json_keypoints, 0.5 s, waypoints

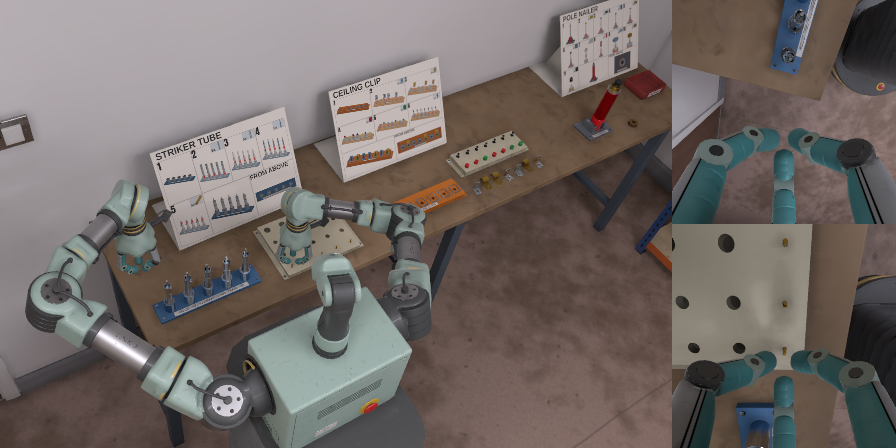R 485 -210 61, 0 0 -100, -87 49 0, 15, tips 0 -16 146, 14 7 146, -13 8 146. L 511 210 265, 0 0 -100, -71 -70 0, 10, tips 0 13 147, 11 -6 146, -11 -6 147. Base. Camera -476 455 1687, 48 -40 -78, -52 -85 11
{"right": {"points": [484.8, -210.4, 181.4, 500.5, -219.2, 61.4, 469.7, -201.7, 61.3], "thumb": [0.0, -16.1, 146.1], "index": [13.7, 7.4, 146.3], "middle": [-13.4, 7.8, 146.4]}, "left": {"points": [510.7, 209.5, 384.8, 500.2, 199.4, 264.8, 521.2, 220.2, 264.8], "thumb": [0.0, 12.8, 146.8], "index": [11.1, -6.5, 146.4], "middle": [-10.9, -6.4, 146.5]}, "base": [0.0, 0.0, 0.000]}

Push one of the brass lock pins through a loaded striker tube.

{"right": {"points": [484.8, -211.3, 151.3, 499.7, -220.4, 31.3, 469.7, -203.3, 31.2], "thumb": [0.0, -15.8, 146.1], "index": [12.9, 6.8, 146.4], "middle": [-12.7, 7.0, 146.5]}, "left": {"points": [527.6, 160.4, 329.4, 513.6, 153.2, 209.5, 540.5, 166.4, 209.3], "thumb": [0.0, 13.8, 145.6], "index": [11.3, -6.7, 146.6], "middle": [-11.1, -6.6, 146.7]}, "base": [-0.1, 0.4, 0.000]}
